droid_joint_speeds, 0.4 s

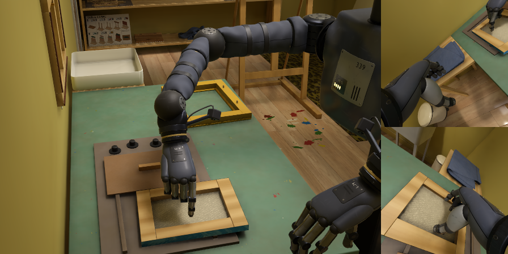R joints 88 14 -99 68 114 -49 -33, 587 57 54, -5 0 -100, 21 98 -1, 49, tips 15 3 125, 15 91 126, 6 44 74, -10 40 66, -21 39 60. L joints 68 90 -57 118 82 -64 21, 471 390 173, 1 0 -100, -98 17 -1, 72, tips 15 -3 125, 21 -90 125, 4 -91 125, -12 -91 122, -28 -93 108. Torso joints 574. Camera 865 808 688, -31 -82 -48, -93 35 0

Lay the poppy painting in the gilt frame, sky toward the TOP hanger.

[-0.09, -0.03, -0.04, -0.08, 0.03, 0.07, -0.16, 0.41, 0.000, -0.019, 0.000, -0.001, 0.018, 0.001, 0.000, 0.000, 0.000, 0.000, 0.000, 0.000, 0.000, 0.000, 0.000, 0.00, 0.00, 0.00, 0.00, 0.00, 0.01, 0.00, 0.25, 0.000, 0.000, 0.000, 0.000, 0.000, 0.000, 0.000, 0.000, 0.000, 0.000, 0.000, 0.000, 0.000, 0.000, 0.000, 0.002]
